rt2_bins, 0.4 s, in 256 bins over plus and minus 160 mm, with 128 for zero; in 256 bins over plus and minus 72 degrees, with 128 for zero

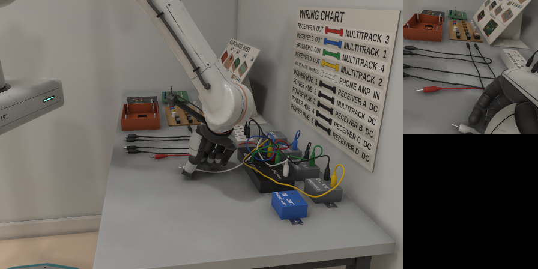R 539 159 1, -41 3 -91, 7 100 0, 4, tips 24 48 155, 26 85 157, 8 61 105, -14 57 94, -30 55 84. Base. Camera 758 -702 422, -20 92 -34, 98 21 0

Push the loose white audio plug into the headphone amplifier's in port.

0 128 127 128 128 128 128 255 128 132 128 128 124 128 128 128 128 128 128 128 128 128 128 128 128 128
